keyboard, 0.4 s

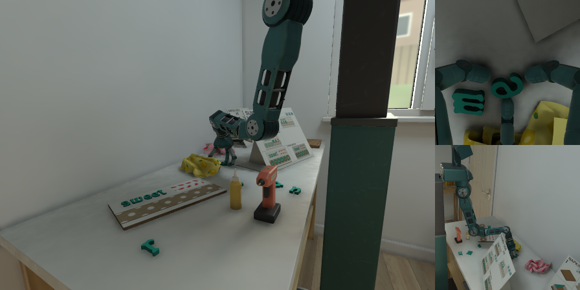R 25 289 984, 0 100 0, -32 0 -95, 49, tips 0 -33 136, 28 16 136, -28 16 136. Base. Camera 287, -1 19 98, 100 3 0

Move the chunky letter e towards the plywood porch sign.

> x24 thumb 0 12 -1 index -10 -6 0 middle 11 -6 0
